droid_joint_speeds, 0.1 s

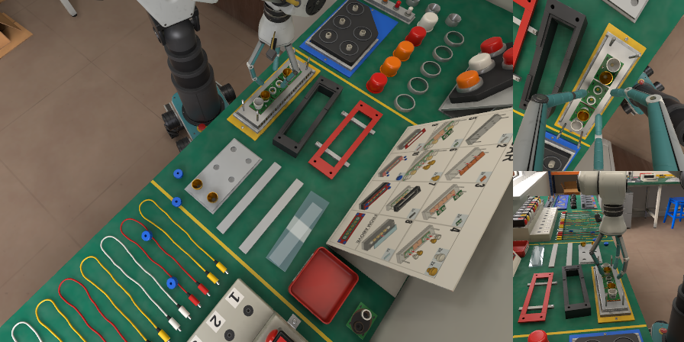R joints 128 -3 -115 107 -65 58 76, 328 154 856, 0 0 -100, -94 -35 0, 56, tips 0 -33 199, 29 17 199, -31 18 199. Torso joints 254. Base. Camera 757 -139 1483, -31 17 -93, 50 87 -1

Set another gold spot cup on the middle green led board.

[-0.02, 0.60, -0.06, 0.26, -0.14, 0.14, -0.64, 0.75, 0.000, 0.000, 0.000, 0.022, 0.017, 0.000, -0.025, 0.021, 0.001, 0.000, 0.000, 0.000, 0.00]
